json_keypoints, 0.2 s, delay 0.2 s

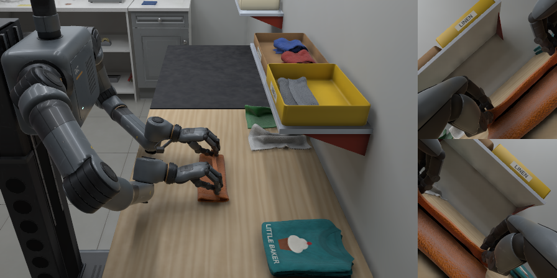R 509 -118 42, 63 -2 -78, 78 10 62, 0, tips 16 45 120, 24 58 125, 6 58 125, -13 51 121. L 509 77 41, 62 -1 -78, -78 11 -62, 0, tips 17 -46 120, 25 -60 125, 6 -59 124, -13 -53 121. Base. Camera 476 -1061 782, 1 86 -51, 100 -1 0
{"right": {"points": [434.1, -115.6, 135.3, 501.7, -118.6, 35.7, 517.2, -116.6, 48.2], "thumb": [16.4, 45.3, 120.5], "index": [24.5, 58.2, 125.0], "middle": [5.6, 57.6, 124.6], "ring": [-12.9, 50.9, 121.2]}, "left": {"points": [434.1, 77.7, 134.9, 500.8, 77.7, 34.7, 516.4, 75.4, 47.0], "thumb": [17.3, -45.7, 120.1], "index": [24.6, -59.7, 124.6], "middle": [5.6, -58.7, 124.4], "ring": [-13.1, -52.9, 120.7]}, "base": [0.0, 0.0, 0.000]}

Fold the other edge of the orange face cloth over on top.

{"right": {"points": [430.4, -115.5, 130.4, 499.2, -118.2, 31.6, 514.5, -116.3, 44.3], "thumb": [21.9, 72.1, 105.4], "index": [22.6, 35.8, 114.7], "middle": [5.6, 45.7, 119.1], "ring": [-13.0, 50.7, 121.2]}, "left": {"points": [429.6, 77.7, 130.0, 497.5, 77.8, 30.6, 512.9, 75.6, 43.1], "thumb": [21.6, -71.6, 105.2], "index": [22.6, -37.3, 114.4], "middle": [5.6, -47.4, 119.0], "ring": [-13.3, -53.7, 120.7]}}
